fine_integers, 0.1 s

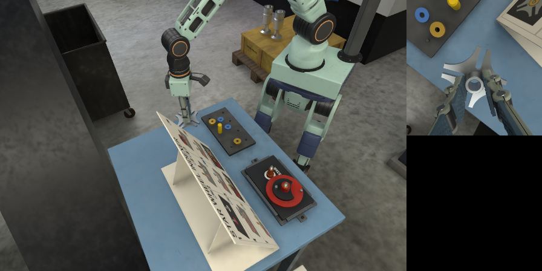R 479 -245 991, 0 0 -100, 85 53 0, 25. Base. Camera 961 246 1655, -49 -43 -76, -59 80 -7
47873,-24490,99145,15183,27460,-22,2539,0,0,0

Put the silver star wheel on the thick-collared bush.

46772,-21196,102872,14572,27787,-20,41,-4,-12,0
